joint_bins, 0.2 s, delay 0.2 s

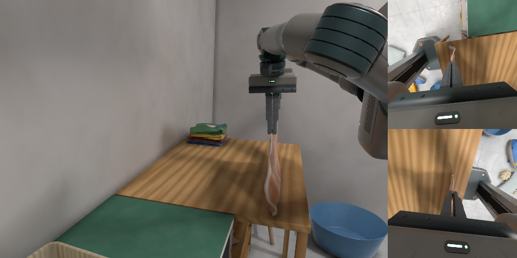R joints 116 56 -95 127 -62 89 -19, 431 -237 1042, -7 13 -99, -100 -2 7, 6. L joints 120 54 -100 128 -61 85 -17, 429 222 1043, -7 -13 -99, 100 0 -7, 2. Torso joints 632. Base. Camera 403 1108 1254, 29 -93 -24, -95 -30 1

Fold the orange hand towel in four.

119 125 121 120 117 121 121 9 119 125 122 120 117 121 121 0 128 128 128 128
